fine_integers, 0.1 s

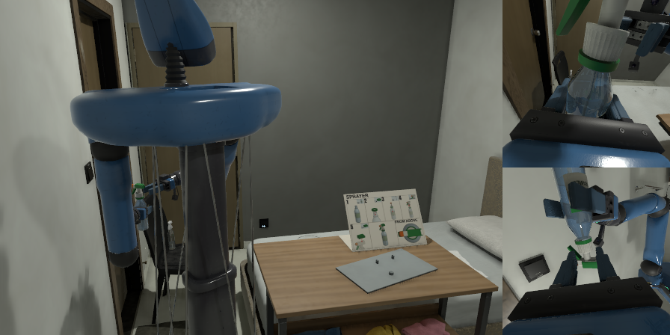R 533 -49 1181, -24 97 -9, -97 -24 0, 36. L 548 -21 1090, 76 -63 -17, -64 -77 0, 57. Base. Camera -1072 509 1735, 78 -57 -27, -59 -81 -2
53331,-4944,118122,-14566,11445,13365,3624,54779,-2051,109050,19903,-7236,16778,5693,0,0,0

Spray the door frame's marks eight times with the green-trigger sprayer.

53304,-4860,118153,-14568,11449,13362,3624,54767,-1987,109074,19902,-7232,16776,4566,2681,-1263,94
